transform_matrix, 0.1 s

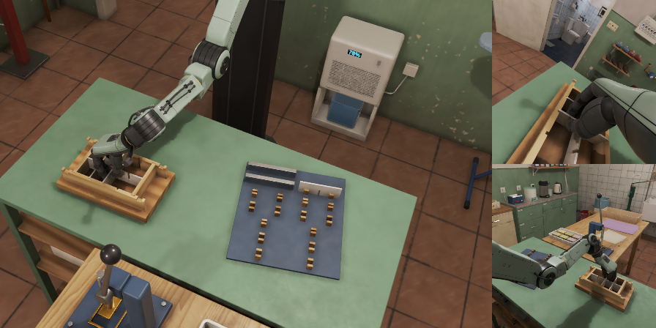R 641 -402 83, 9 -5 -99, -35 -94 1, 0, tips 19 46 148, 30 65 150, 8 65 150, -13 52 67. Base. Camera 1602 -65 1333, -64 4 -77, -2 100 7
matrix: 0.933 -0.347 0.092 0.641 -0.344 -0.938 -0.048 -0.402 0.103 0.013 -0.995 0.083; gripper: 0.000; thumb: 0.019 0.046 0.148; index: 0.030 0.065 0.150; middle: 0.008 0.065 0.150; ring: -0.013 0.052 0.067
base: 0.000 0.000 0.000

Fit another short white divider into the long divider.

matrix: 0.933 -0.348 0.093 0.642 -0.345 -0.938 -0.048 -0.402 0.104 0.013 -0.995 0.077; thumb: 0.021 0.056 0.145; index: 0.029 0.060 0.149; middle: 0.008 0.061 0.149
